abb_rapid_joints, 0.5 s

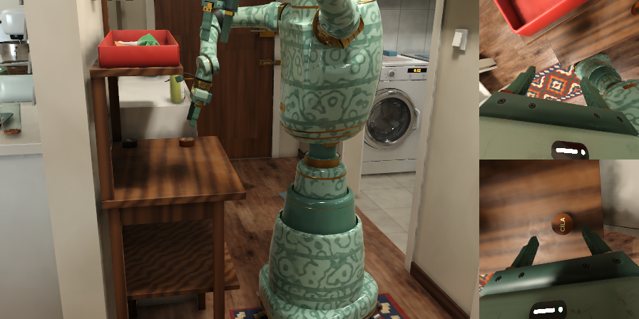R joints 98 42 -125 118 72 -68 109, 441 -195 879, 30 0 -95, 2 -100 0, 85. L joints 141 54 -109 117 147 -108 55, 412 241 1211, 18 0 -98, -63 -77 -12, 88. Torso joints 355. Base. Camera 609 1613 1324, -18 -93 -31, -98 19 0
T_ROB_R: MoveAbsJ [98.2,41.8,-125.3,118.0,72.0,-68.0,108.6], vmax, fine, tool0;
T_ROB_R: g_MoveTo 84.7;
T_ROB_L: MoveAbsJ [141.4,53.8,-109.3,117.5,146.6,-108.5,54.8], vmax, fine, tool0;
T_ROB_L: g_MoveTo 87.6;
Set_torso [355.0];
Set_base [0.0,0.0,0.0];

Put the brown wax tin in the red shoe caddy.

T_ROB_R: MoveAbsJ [93.3,40.6,-125.6,114.0,66.8,-64.9,108.7], vmax, fine, tool0;
T_ROB_L: MoveAbsJ [141.3,53.8,-109.3,117.5,146.5,-108.4,54.7], vmax, fine, tool0;
Set_base [-0.1,0.0,0.0];
